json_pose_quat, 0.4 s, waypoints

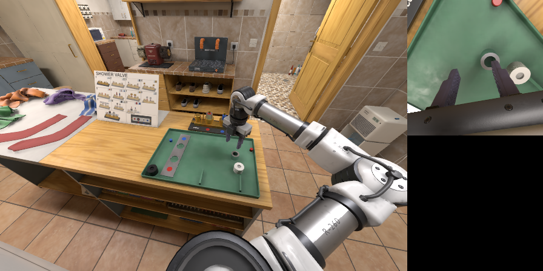R 712 0 941, 2 0 -100, -54 -84 -1, 51. Base. Camera 251 21 1380, 72 19 -67, 25 -97 0
{"arm": {"position": [0.712, 0.000, 0.941], "rotation": [0.003, -0.959, 0.283, -0.009], "gripper": 0.051}, "base": [0.000, 0.000, 0.000]}

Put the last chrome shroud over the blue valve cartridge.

{"arm": {"position": [0.691, -0.019, 0.921], "rotation": [0.002, -0.959, 0.283, -0.004]}}
